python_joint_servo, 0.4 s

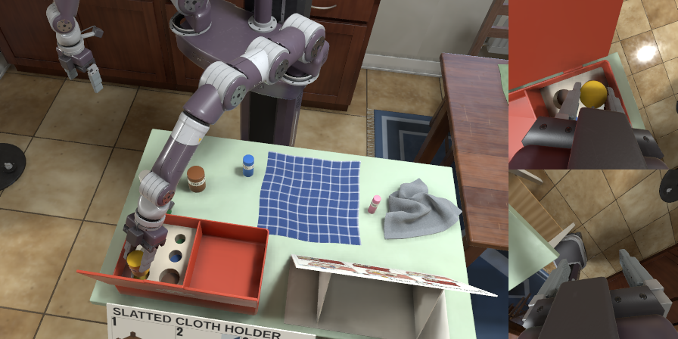R joints 31 26 13 113 0 28 -31, 367 -374 188, 0 0 -100, 0 -100 0, 94. L joints -7 80 -14 63 0 21 0, 716 111 113, 49 -6 -87, -11 -99 0, 45. Torso joints 771. Base. Camera 971 578 1155, -51 -29 -81, -53 85 3
right.servo_j([0.545, 0.462, 0.229, 1.964, 0.001, 0.486, -0.545])
right.gripper.move(0.094)
left.servo_j([-0.117, 1.402, -0.245, 1.095, 0.003, 0.372, 0.000])
left.gripper.move(0.045)
torso.move(0.771)
base.move(0.000, 0.000, 0.000)

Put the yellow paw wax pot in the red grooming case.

left.servo_j([-0.121, 1.476, -0.239, 1.009, -0.004, 0.379, 0.010])
left.gripper.move(0.039)
